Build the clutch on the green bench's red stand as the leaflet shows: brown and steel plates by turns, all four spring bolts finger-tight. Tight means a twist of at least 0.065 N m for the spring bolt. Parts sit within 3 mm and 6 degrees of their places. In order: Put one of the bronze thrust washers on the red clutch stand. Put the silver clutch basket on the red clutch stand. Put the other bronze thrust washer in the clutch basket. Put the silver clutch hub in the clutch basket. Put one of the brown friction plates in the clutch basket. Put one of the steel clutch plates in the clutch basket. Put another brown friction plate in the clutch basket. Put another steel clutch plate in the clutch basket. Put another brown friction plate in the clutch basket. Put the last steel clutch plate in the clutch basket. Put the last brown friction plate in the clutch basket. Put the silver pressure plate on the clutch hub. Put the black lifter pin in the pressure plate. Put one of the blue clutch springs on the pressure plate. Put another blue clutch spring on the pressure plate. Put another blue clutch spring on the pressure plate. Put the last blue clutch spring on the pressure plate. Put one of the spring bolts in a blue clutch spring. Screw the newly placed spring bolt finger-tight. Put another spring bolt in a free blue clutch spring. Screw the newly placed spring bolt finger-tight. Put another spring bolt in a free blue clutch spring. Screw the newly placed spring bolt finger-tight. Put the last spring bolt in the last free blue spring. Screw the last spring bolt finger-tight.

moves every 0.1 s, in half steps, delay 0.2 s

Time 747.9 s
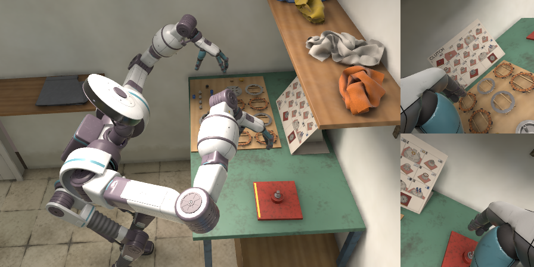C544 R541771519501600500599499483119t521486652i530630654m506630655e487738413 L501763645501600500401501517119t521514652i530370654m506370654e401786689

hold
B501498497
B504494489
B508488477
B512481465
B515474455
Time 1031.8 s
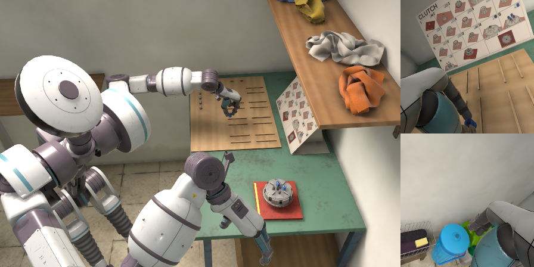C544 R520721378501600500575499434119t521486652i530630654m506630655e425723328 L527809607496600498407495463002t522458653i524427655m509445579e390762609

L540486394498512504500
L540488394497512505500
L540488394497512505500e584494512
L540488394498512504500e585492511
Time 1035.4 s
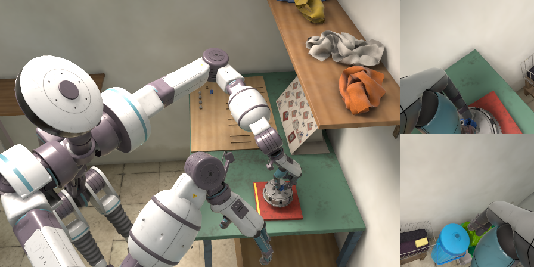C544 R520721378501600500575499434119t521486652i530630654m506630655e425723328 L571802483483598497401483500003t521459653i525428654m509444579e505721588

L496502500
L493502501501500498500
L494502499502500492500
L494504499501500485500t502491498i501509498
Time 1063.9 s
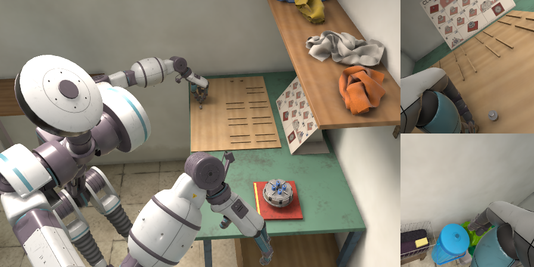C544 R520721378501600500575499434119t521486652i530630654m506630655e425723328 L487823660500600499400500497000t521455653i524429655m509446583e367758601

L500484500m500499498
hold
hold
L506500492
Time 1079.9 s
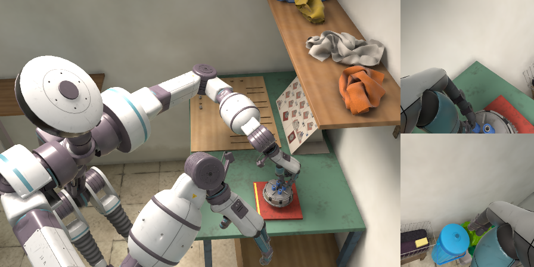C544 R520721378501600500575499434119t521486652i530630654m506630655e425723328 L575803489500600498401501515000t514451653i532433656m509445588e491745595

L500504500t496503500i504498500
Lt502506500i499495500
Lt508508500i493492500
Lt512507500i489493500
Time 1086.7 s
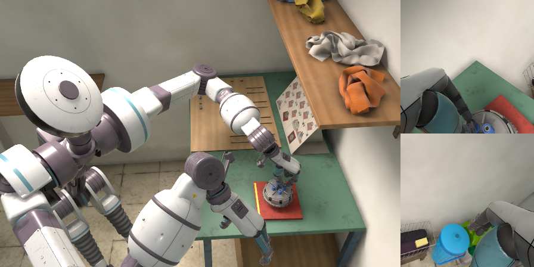C544 R520721378501600500575499434119t521486652i530630654m506630655e425723328 L575803489500600498401500515000t522456653i524429655m509445588e492744595

Lt498488497
Li503511496
Lt499487497i504512496
Lt499486498i504512497
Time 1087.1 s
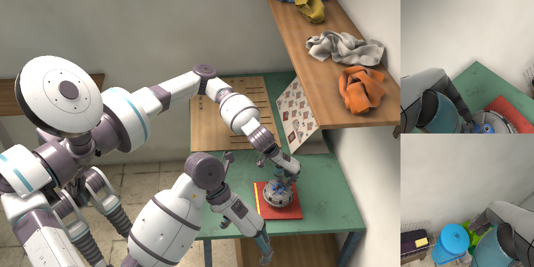C544 R520721378501600500575499434119t521486652i530630654m506630655e425723328 L575803489500600498401501515000t519455653i524430655m509445588e492744595

Li504512497
Lt500486498i502513497
Lt502487497i501513496
Lt497498499i502502499
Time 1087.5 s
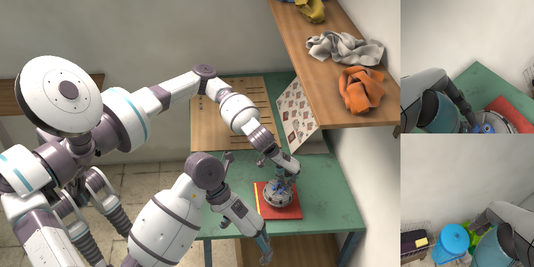C544 R520721378501600500575499434119t521486652i530630654m506630655e425723328 L575803489500600498401501515000t515452654i531432656m509445588e492744595

Lt495500499i504500499
Lt495502500i505498500
Lt498504500i501497500
Lt504507500i496494500
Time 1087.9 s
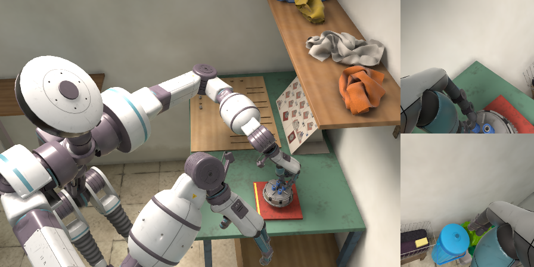C544 R520721378501600500575499434119t521486652i530630654m506630655e425723328 L575803489500600498401500515000t510450653i535434655m509445588e492745595

Lt510508500i490493500
Lt512507500i489494500
Lt509501500i492499500
Lt505494499i497506499
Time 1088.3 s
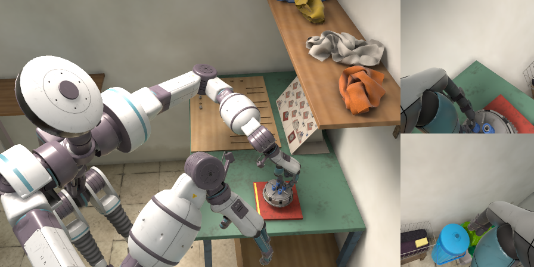C544 R520721378501600500575499434119t521486652i530630654m506630655e425723328 L575803489500600498401500515002t515458653i529427655m509445588e492745595

Lt503488498i501512498
Lt502487497i502514497
Lt499488497
Li502512496
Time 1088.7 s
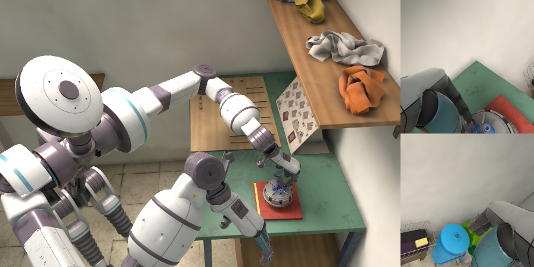C544 R520721378501600500575499434119t521486652i530630654m506630655e425723328 L575803489500600498401500515000t522456653i524429655m509445588e492744595

Lt498488497i503512496
Lt499487497i504512496
Lt499486497i504512496
Lt499486497i503512496
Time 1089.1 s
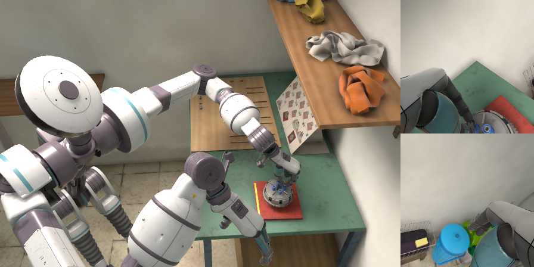C544 R520721378501600500575499434119t521486652i530630654m506630655e425723328 L575803489500600498401501515000t519455653i525431655m509445588e492745595

Lt500486497i502513496
Li502513497
Lt502487498
Lt495499500i504502500
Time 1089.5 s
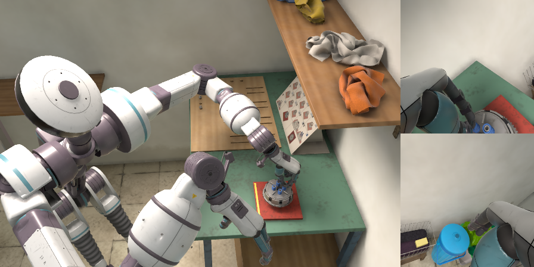C544 R520721378501600500575499434119t521486652i530630654m506630655e425723328 L575803489500600498401501515000t515452653i530432656m509445588e492745595

Lt494501500i505499499
Lt496503499i503497499
Lt501506500i498494500
Lt508508500i493492500
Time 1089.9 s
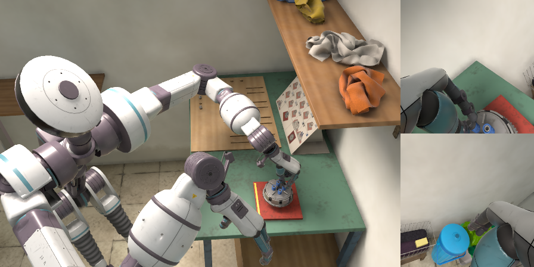C544 R520721378501600500575499434119t521486652i530630654m506630655e425723328 L575803489500600498401500515000t509451653i536434655m509445588e492745595

Lt512508500i489493500
Lt511504500i491497500
Lt506497499i495504499
Lt503490498i499511498
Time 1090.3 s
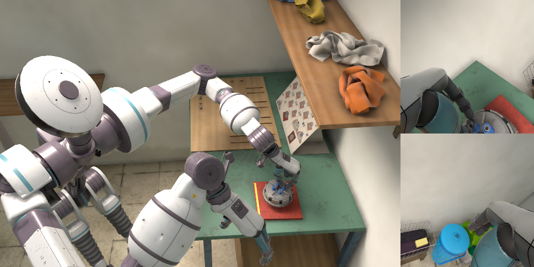C544 R520721378501600500575499434119t521486652i530630654m506630655e425723328 L575804489500600498401500515003t518459653i527425655m509445588e492745595

Lt502486497i502514497
Lt499488497i502512497
hold
Lt498488497i502511496
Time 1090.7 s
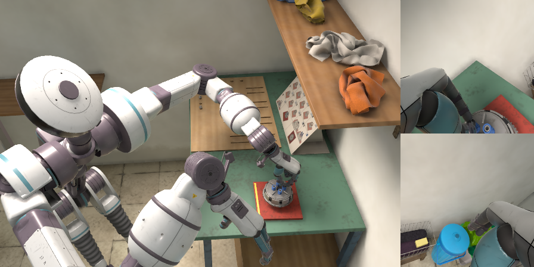C544 R520721378501600500575499434119t521486652i530630654m506630655e425723328 L575803489500600498401500515000t522456653i524430655m509445588e492744595

Li503512496
Lt499487497i504512496
Lt499486497i504512497
Li503513497
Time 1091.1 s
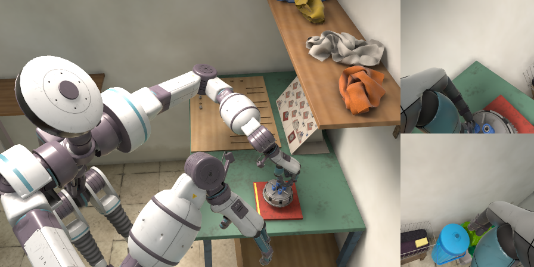C544 R520721378501600500575499434119t521486652i530630654m506630655e425723328 L575803489500600498401501515000t519455653i526431655m509445588e492745595

Lt501486498i502513497
Lt502487498
Lt496498500i503502499
Lt494500499i504500499
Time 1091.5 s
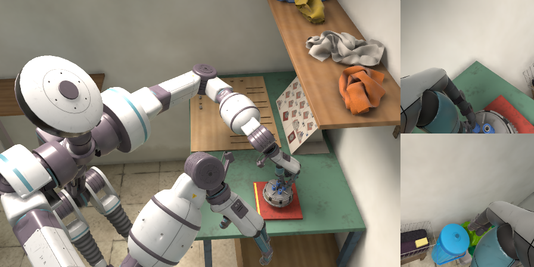C544 R520721378501600500575499434119t521486652i530630654m506630655e425723328 L575803489500600498401501515000t514451654i532433656m509445588e492745595

Lt495502499i504498499
Lt499505500i501496500
Lt505508500i495493500
Lt511508500i490493500
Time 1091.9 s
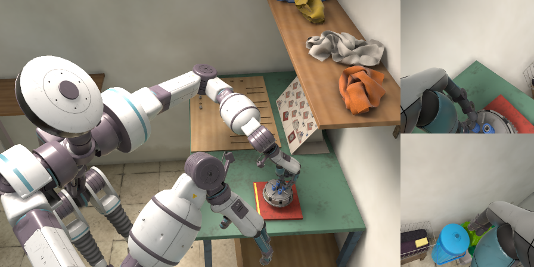C544 R520721378501600500575499434119t521486652i530630654m506630655e425723328 L575804489500600498401500515000t508451653i536433655m509445588e492745595

L500500500t512506500i489495500
Lt508500500i493500500
Lt504492499i498507499
Lt502487498i501513498
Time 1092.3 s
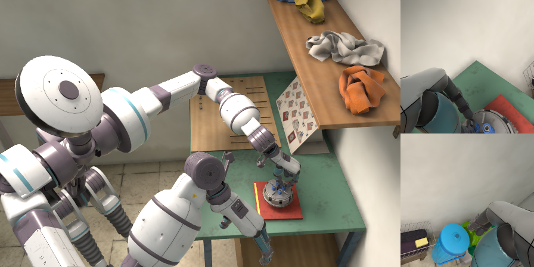C544 R520721378501600500575499434119t521486652i530630654m506630655e425723328 L575804489500600498401500515004t520460653i525425655m509445588e492745595

Lt499487497i502514497
hold
hold
Lt499488497i503512496
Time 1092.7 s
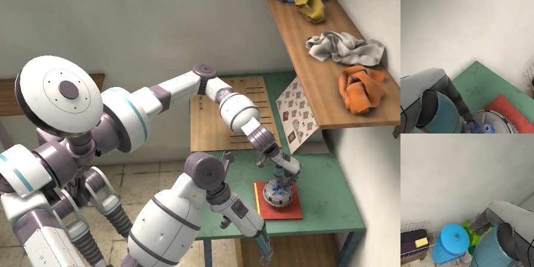C544 R520721378501600500575499434119t521486652i530630654m506630655e425723328 L575803489500600498401501515000t521456653i524430655m509445588e492745595

Lt499487497i504512496
Lt499486497i504512496
Lt500486497i504512496
Lt500486497i502513496
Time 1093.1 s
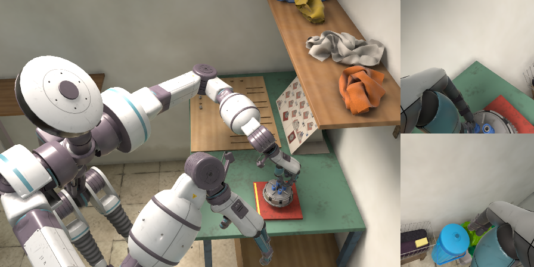C544 R520721378501600500575499434119t521486652i530630654m506630655e425723328 L575803489500600498401501515000t518454653i527431655m509445588e492745595

hold
Lt496497500i502503500
Lt495500500i504501500
Lt494501500i505500500
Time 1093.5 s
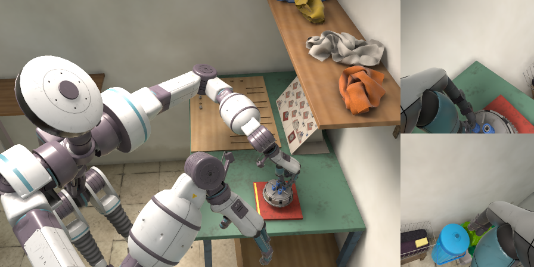C544 R520721378501600500575499434119t521486652i530630654m506630655e425723328 L575803489500600498401501515000t513451653i531433655m509445588e492745595

Lt498503500i503498500
L500502500t503506500i497494500
Lt509508500i491492500
Lt512507500i488493500
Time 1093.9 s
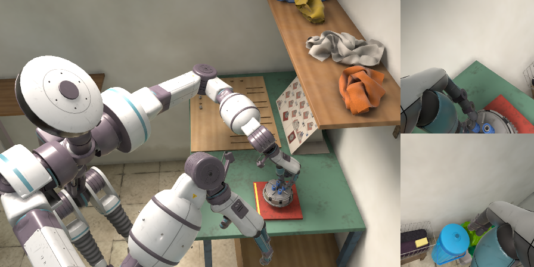C544 R520721378501600500575499434119t521486652i530630654m506630655e425723328 L575804489500600498401500515000t508452653i536432656m509445588e492745595

Lt510503499i492498499
Lt506496499i497505499
Lt503489498i501512498
Lt502487497i502514497
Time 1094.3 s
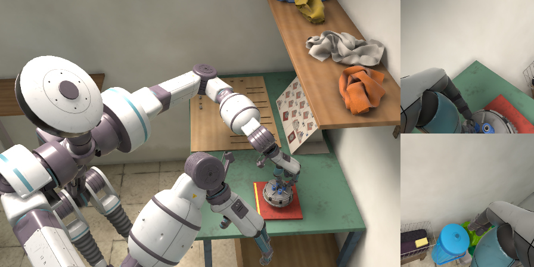C544 R520721378501600500575499434119t521486652i530630654m506630655e425723328 L575804489500600498401500515003t521459653i524426655m509445588e492745595

Lt499488497
Li502512496
Lt498488497
Lt499487497i503512496
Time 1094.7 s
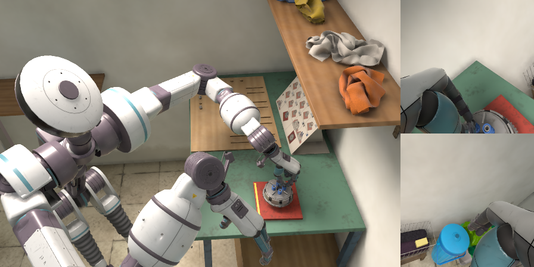C544 R520721378501600500575499434119t521486652i530630654m506630655e425723328 L575803489500600498401501515000t521456653i525430655m509445588e492745595

Lt499487497i504512496
Lt500486497
Lt500486498i502513497
Li501513497
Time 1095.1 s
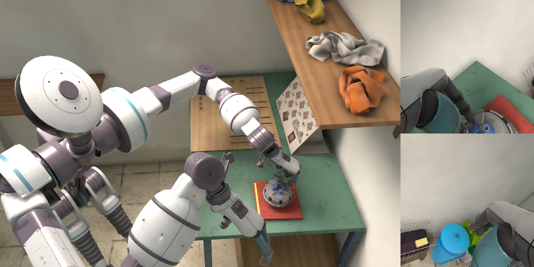C544 R520721378501600500575499434119t521486652i530630654m506630655e425723328 L575803489500600498401501515000t517453653i529431655m509445588e492745595

hold
Lt495499499i503503499
Lt494501499i505500499
Li504498499
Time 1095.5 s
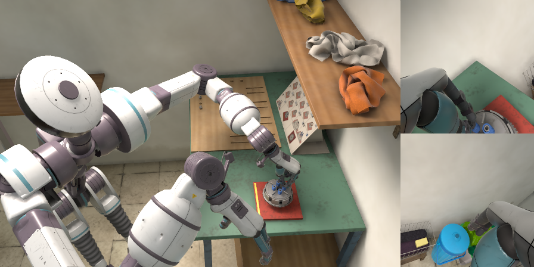C544 R520721378501600500575499434119t521486652i530630654m506630655e425723328 L575803489500600498401501515000t513451654i532433656m509445588e492745595

Lt500505500i500495500
Lt507508500i494493500
Lt511508500i489493500
L500500500t511505500i490496500
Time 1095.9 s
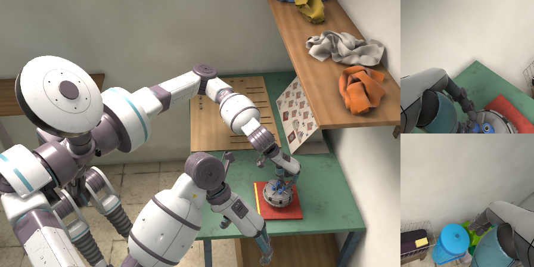C544 R520721378501600500575499434119t521486652i530630654m506630655e425723328 L575804489500600498401500515000t509453653i535431655m509445588e492745595

Lt507499500i494502500
Lt504491499i499509499
Lt502487497i501514497
Lt499487497i502514496
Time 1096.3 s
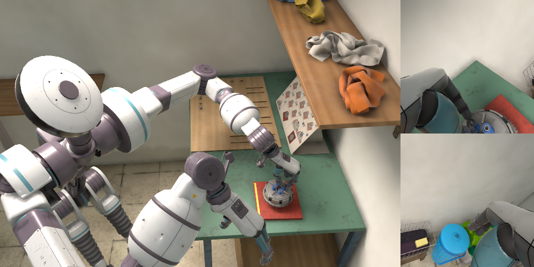C544 R520721378501600500575499434119t521486652i530630654m506630655e425723328 L575804489500600498401500515002t521458653i524426655m509445588e492745595

hold
Li503512496
Lt499488497
Lt499487497i504512496
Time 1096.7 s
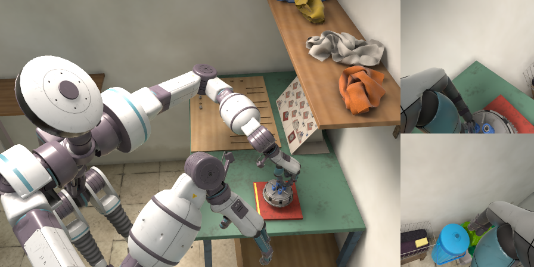C544 R520721378501600500575499434119t521486652i530630654m506630655e425723328 L575803489500600498401501515000t520455653i524430655m509445588e492745595

Lt499486497i504512496
Li503513497
Lt501486498i502513497
Lt501487498i500513497
